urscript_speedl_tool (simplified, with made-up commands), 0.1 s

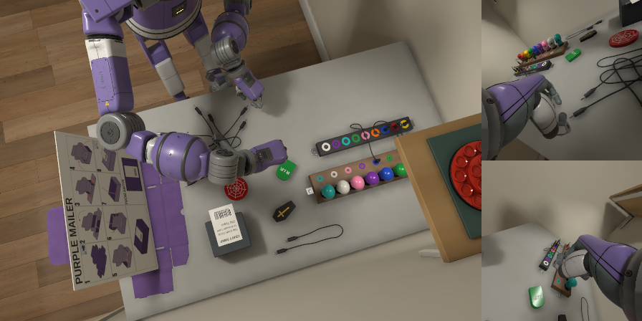R 105 967 250, 26 96 12, 90 -29 32, 0, tips 35 65 102, 20 42 64, 5 40 64, -10 38 59. L 36 1139 481, 0 100 -4, -81 2 58, 10, tips 18 -29 106, 18 -65 108, 7 -44 74, -10 -40 66. Base. Camera 1181, 1 97 23, 100 -1 0

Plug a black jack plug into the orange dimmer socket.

right: speedl(in_tool([0.000, 0.000, 0.000, 0.00, 0.00, 0.00]), a=5)
right: rq_move(255)
right: set_thumb([0.000, 0.000, 0.000])
right: set_index([0.000, 0.000, 0.000])
right: set_middle([0.000, 0.000, 0.000])
right: set_ring([0.000, 0.000, 0.000])
left: speedl(in_tool([-0.004, 0.005, 0.058, 0.00, 0.00, 0.00]), a=5)
left: rq_move(227)
left: set_thumb([0.000, 0.000, 0.000])
left: set_index([0.000, 0.000, 0.000])
left: set_middle([0.000, 0.000, 0.000])
left: set_ring([0.000, 0.000, 0.000])
set_base([0.000, 0.000, 0.00])
